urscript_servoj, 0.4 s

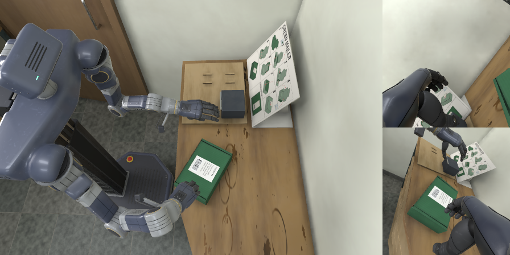R joints 35 40 -20 100 60 -115 -45, 452 -211 1031, 2 3 -100, 40 91 3, 70, tips 15 4 124, 21 89 125, 4 89 126, -13 89 122, -27 90 109. L joints 24 1 -43 122 -23 -47 5, 518 124 1042, 67 14 -72, -73 24 -64, 69, tips 15 -5 125, 21 -89 126, 4 -89 126, -13 -89 122, -28 -91 109. Torso joints 624. Base. Camera 584 -415 2022, -12 44 -89, 99 12 -8
servoj([0.6030, 0.7047, -0.3575, 1.7500, 1.0456, -2.0116, -0.7937]) # right
rq_move(70) # right
set_thumb([0.015, 0.004, 0.124]) # right
set_index([0.021, 0.089, 0.125]) # right
set_middle([0.004, 0.089, 0.126]) # right
set_ring([-0.013, 0.089, 0.122]) # right
set_little([-0.027, 0.090, 0.109]) # right
servoj([0.4146, 0.0258, -0.7525, 2.1278, -0.4084, -0.8282, 0.0915]) # left
rq_move(72) # left
set_thumb([0.015, -0.005, 0.125]) # left
set_index([0.021, -0.089, 0.126]) # left
set_middle([0.004, -0.089, 0.126]) # left
set_ring([-0.013, -0.089, 0.122]) # left
set_little([-0.028, -0.091, 0.109]) # left
set_torso([0.624])
set_base([0.000, 0.000, 0.0000])

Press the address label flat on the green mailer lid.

servoj([0.6135, 0.7028, -0.3608, 1.7521, 1.0471, -2.0112, -0.7913]) # right
rq_move(69) # right
set_ring([-0.012, 0.090, 0.122]) # right
set_little([-0.027, 0.092, 0.108]) # right
servoj([0.4140, 0.0312, -0.7528, 2.1256, -0.4073, -0.8317, 0.0930]) # left
rq_move(70) # left
set_thumb([0.015, -0.005, 0.124]) # left
set_ring([-0.013, -0.090, 0.122]) # left
set_base([0.000, 0.000, 0.0001])
